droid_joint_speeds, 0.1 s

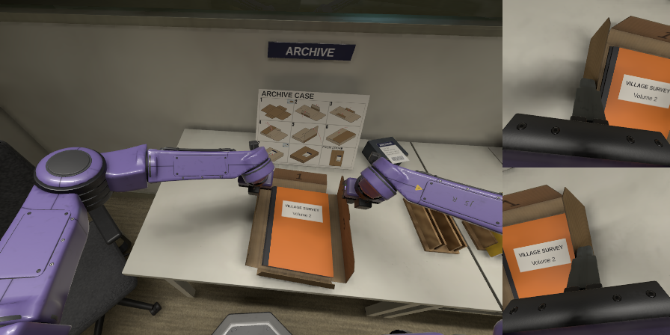R joints 104 78 61 126 41 80 45, 464 -324 141, 33 -9 -94, -23 -97 1, 0. L joints 91 13 75 91 48 81 51, 525 -38 133, 34 -6 -94, -18 -98 0, 0. Torso joints 754. Base. Head -2 50. Camera 127 -4 715, 64 -3 -77, -4 -100 0

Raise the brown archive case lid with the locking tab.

[-0.34, 0.12, 0.30, 0.00, -0.11, 0.04, -0.11, 1.00, -0.35, 1.05, 0.18, 0.44, 0.14, -0.73, -0.16, 1.00, 0.017, 0.000, 0.000, 0.00, 0.00, 0.00]
